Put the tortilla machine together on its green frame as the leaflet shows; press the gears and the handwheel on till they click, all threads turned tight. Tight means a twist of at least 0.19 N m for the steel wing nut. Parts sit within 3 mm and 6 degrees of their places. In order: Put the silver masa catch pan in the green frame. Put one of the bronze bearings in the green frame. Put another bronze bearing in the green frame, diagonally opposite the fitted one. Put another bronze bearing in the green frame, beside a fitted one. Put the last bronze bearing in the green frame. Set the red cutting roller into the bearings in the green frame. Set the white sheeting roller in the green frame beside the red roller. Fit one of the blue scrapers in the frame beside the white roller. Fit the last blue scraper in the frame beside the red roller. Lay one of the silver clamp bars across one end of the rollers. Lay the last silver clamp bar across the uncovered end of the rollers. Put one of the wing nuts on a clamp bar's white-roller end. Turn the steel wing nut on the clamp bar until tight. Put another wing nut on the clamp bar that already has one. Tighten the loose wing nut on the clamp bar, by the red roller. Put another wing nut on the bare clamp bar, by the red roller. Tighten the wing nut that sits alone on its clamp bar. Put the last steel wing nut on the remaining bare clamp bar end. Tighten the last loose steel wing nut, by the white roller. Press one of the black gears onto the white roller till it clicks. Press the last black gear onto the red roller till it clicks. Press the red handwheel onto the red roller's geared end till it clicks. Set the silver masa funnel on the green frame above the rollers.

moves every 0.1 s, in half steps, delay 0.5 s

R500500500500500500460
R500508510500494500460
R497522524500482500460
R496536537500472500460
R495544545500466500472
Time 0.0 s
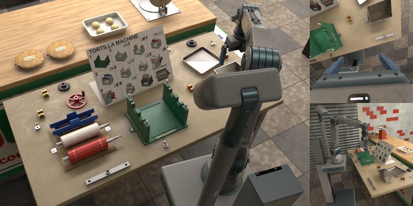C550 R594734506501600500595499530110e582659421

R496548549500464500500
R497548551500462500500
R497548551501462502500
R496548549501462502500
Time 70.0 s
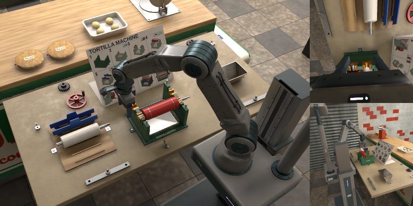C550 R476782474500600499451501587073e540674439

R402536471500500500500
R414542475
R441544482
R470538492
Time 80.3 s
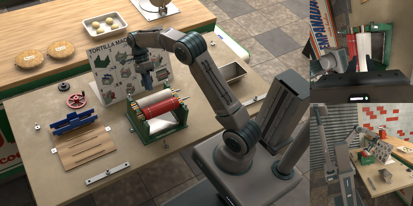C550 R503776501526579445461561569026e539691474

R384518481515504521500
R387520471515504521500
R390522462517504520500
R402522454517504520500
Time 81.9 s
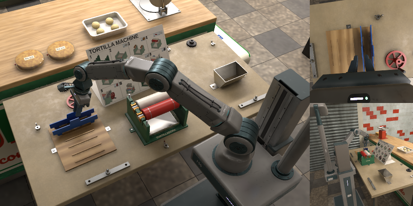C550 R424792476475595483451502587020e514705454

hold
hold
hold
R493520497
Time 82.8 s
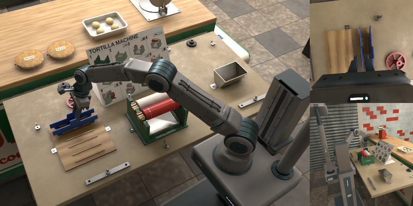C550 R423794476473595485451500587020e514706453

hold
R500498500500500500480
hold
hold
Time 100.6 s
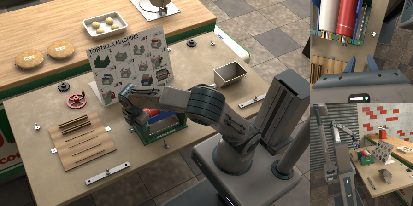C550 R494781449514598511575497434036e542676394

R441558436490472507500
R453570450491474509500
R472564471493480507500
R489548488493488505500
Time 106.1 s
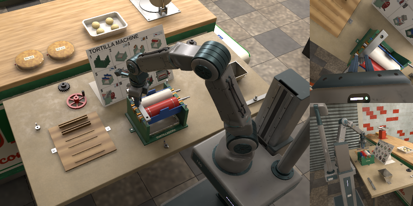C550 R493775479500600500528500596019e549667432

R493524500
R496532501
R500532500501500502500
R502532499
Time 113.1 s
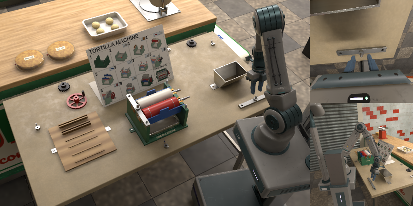C550 R642806529512597477588500547036e611677500

R503528493
R501516494
hold
hold
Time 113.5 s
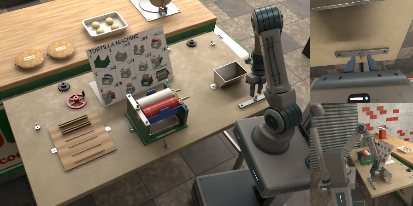C550 R642811528512597477588500547036e610679503

R500500500500502500464
hold
R500500500500500500500
hold
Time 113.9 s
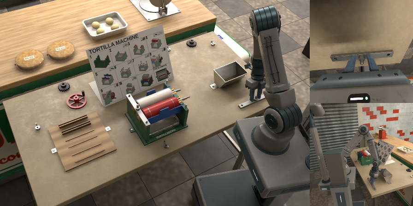C550 R643817527512597477588500547036e611683508

hold
hold
R493478497500502500500
R479458495500508500500
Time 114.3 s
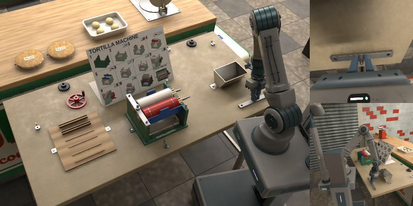C550 R643817527512597477588500547019e611683508

R450452488500520500500
R420456480500532500500
R405458476500538500500
R402458476500538500500
R402458476500538500500
R401458477500540500500
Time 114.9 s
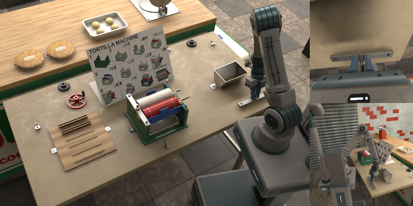C550 R642814527512597477589500545019e610680504

R402458476498540501500
R402458476498540501500
R402458476500538500500
R402458476501538502500
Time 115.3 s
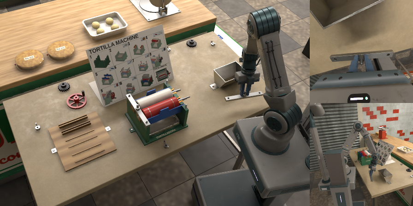C550 R622804522506597475598500520019e604674491

R402458476501540502500
R402458478500540500500
R401458477498538501500
R401458477500540503500
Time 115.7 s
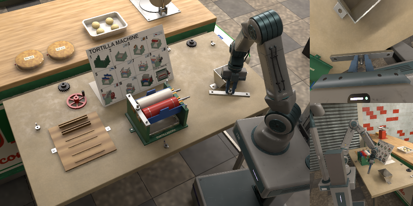C550 R601795517498597474600499491019e601669478

R404458477501540502500e494496460
R404458477500540500500e491498462
R402460476500538500500
R406462478500538500500
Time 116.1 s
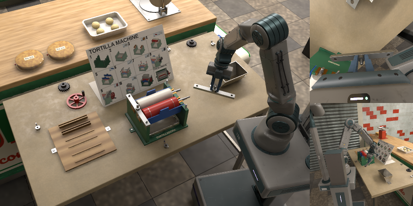C550 R580786513491597476593499463019e601666468

R413470480500538503500
R421484482500538503500
R446504489500534500500
R468518493500526500500
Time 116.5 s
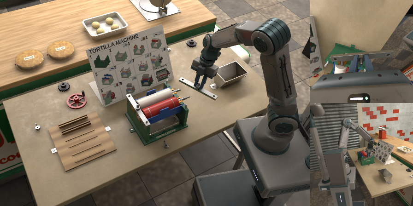C550 R559777508484597480579500438019e600665460

R487514499500514500500
R498506501
hold
hold
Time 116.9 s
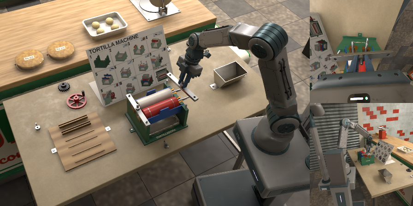C550 R540771504479597485558500419019e597666455

R500498500
hold
hold
hold
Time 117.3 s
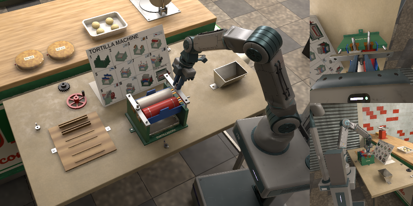C550 R536774504478597487548500412019e593668453

R503512498
R505526497498500501500
R503532498
R500532500
R500530500
R500526500
R502516499
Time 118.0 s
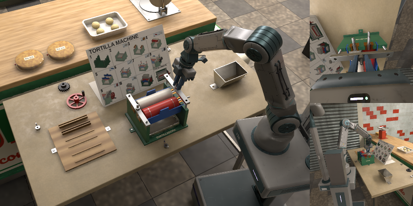C550 R536775504478597487548500412019e593668454

hold
hold
hold
R500502500500500500511
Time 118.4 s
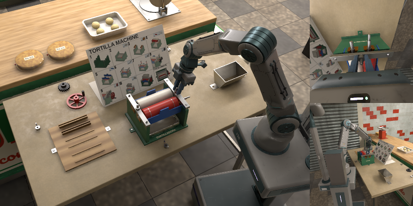C550 R537782503477596487548499412019e589670455

hold
hold
hold
hold
hold
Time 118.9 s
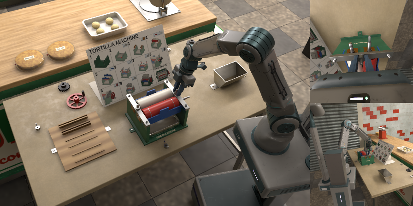C550 R537783503477596487548500412019e588671456

R506480508
R514464520502496499506
R529470545508482497500
R539488570514470495500
R544500587517466496500
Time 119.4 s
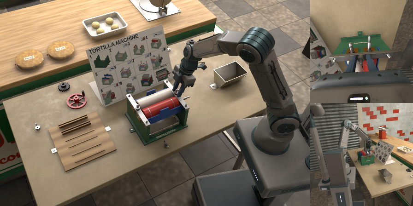C550 R537783503477596487548500412030e588671456

R545504588515466497500
R542504588515466497500
R533504589517464496500
R524504590518464495500
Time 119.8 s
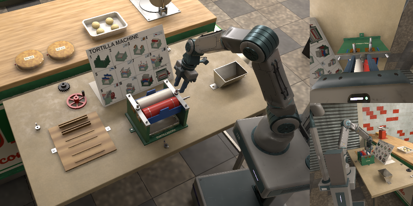C550 R540778508478597488553501415036e591669456

R514504590517464496500
R503502591517466496500
R492502593517466496500
R482502593517464496500
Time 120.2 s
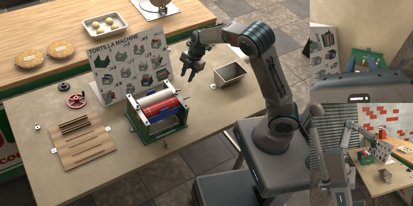C550 R549779523483598493570507429036e590671464

R478502594517464496500
R473502594518466497500
R472502593518466497500
R472502593518466497500
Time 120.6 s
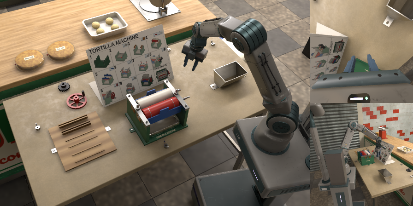C550 R554779545488599502588512454036e587676474

R470502594515464497500
R472502596515464497500
R472502596518466497500
R470500594518466497500
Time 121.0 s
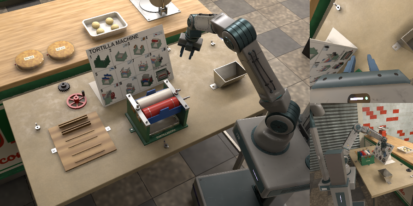C550 R550780565489599511597513480036e582683485

R469502592518464497500
R470514594518464497500
R473530590516466499500
R477558575513472498500
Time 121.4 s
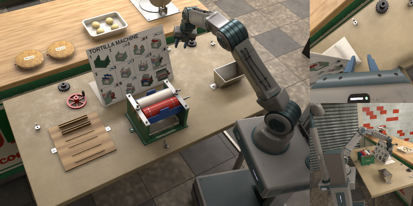C550 R544780586488597519599510508036e580694497

R483586556512480499500
R489602530507490500500
R495602511
R498580501
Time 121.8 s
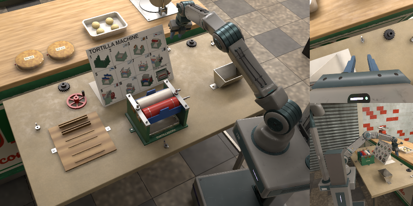C550 R538781606485595528594504534036e581707511

R500556500
R500528497
hold
hold
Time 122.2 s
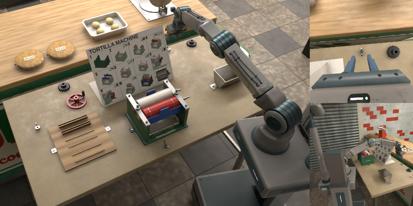C550 R535797618482593532587500549036e582726521

hold
hold
R496510505
R492522510
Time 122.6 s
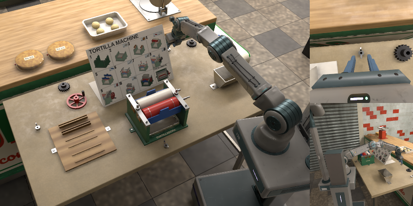C550 R535810619482593533587500549036e581732523

R492532513
R492530513
R494526512
R497522510
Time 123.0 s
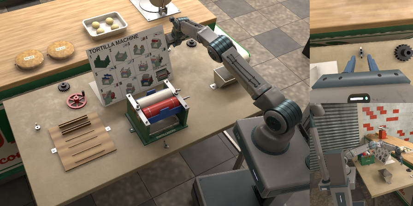C550 R535810618482593533587500549036e581732523

R498512504
hold
hold
R500500500500498500464
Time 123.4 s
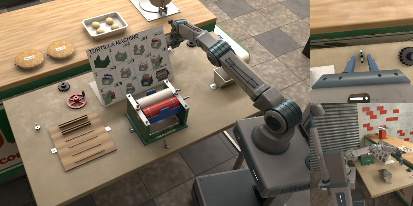C550 R533816621482593532587500549036e582741525

hold
hold
hold
hold
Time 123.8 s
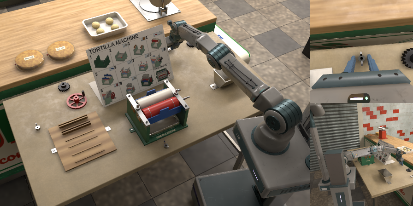C550 R533819622482593533587500549036e583746527

hold
R500478500
R500454500
R497422500500496500500
R499406498500492500500
R500394500500490500500
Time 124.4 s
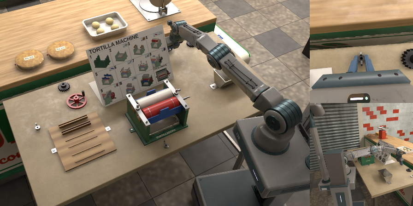C550 R533819622482593532587500549020e583746527

R500392497500490500500
R502394486500488500500
R506398474500488500500e498414470
R512418450500488500500
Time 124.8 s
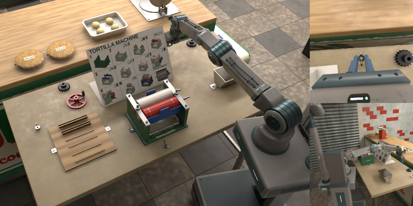C550 R532807622481593532586500551020e583741526

R515442431500488500500
R521464412500488500500
R525480400499488498500
R528494393499490498500
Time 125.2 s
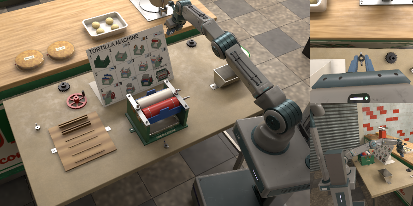C550 R533785620478593531582500558020e585729525

R528498393499490498500
R529498392499490498500
R530496393499490498500
R529496394499490498500
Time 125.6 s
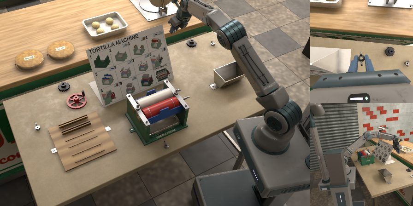C550 R536773605475592529576500565020e585704511

R526496394499490498500
R519496391497490500500
R509496391497488500500
R494494394499488498500
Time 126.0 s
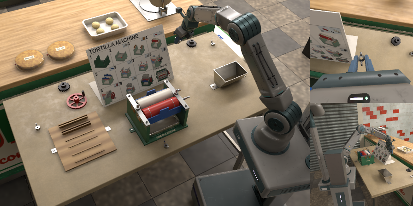C550 R541773582473592527571500571020e590684495

R477494397499488498500
R457494401500488500500
R445494407500490500500
R439500413500490500500
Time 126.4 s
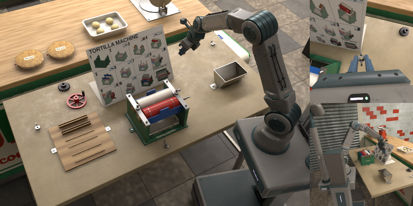C550 R545772562472593525566500575020e598672482

R438508419500488500500
R452520438498490501500
R473528465498492501500
R491524487
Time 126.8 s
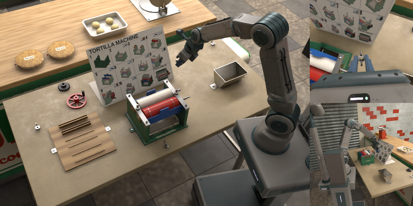C550 R539771537470593522558500581020e602666470

R498510497
hold
hold
hold
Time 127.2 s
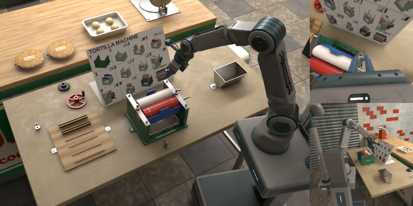C550 R527773523468593520552500585020e599666464

R498514501
R497528502
R498534501
R500528500
R500516500
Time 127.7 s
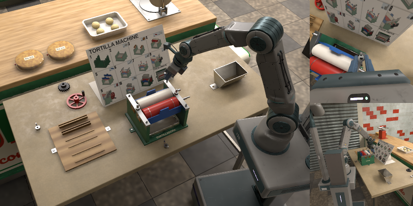C550 R526776522468593519551500586020e597667465

hold
hold
R500502500500510500500
R500502500500520500500
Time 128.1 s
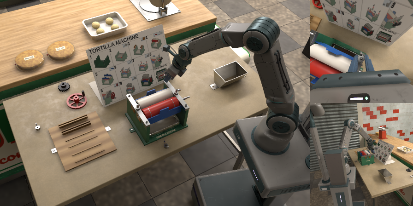C550 R526780522468593519551500586020e595669467

R500502500500526500500
R500502500500530500500
R500502500500528500500
R500502500500522500528
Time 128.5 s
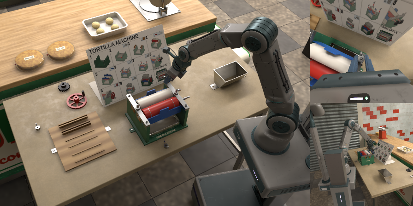C550 R526782522467593519551500586020e594669468

R500502500500512500500
hold
R498500501
R500500500497500500500
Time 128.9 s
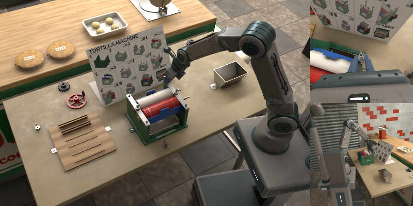C550 R526782522471593524566500576020e590670462

R500498500494500495500
R500496500488500486500
R500494500482500481500
R498494501478500479500
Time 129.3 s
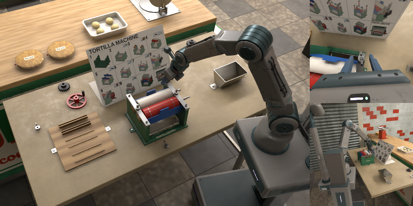C550 R526782522474593527573500569048e588671459

R500492500478500479500
R500492500478500479500
R500492500482498481500
R500496497487498485500
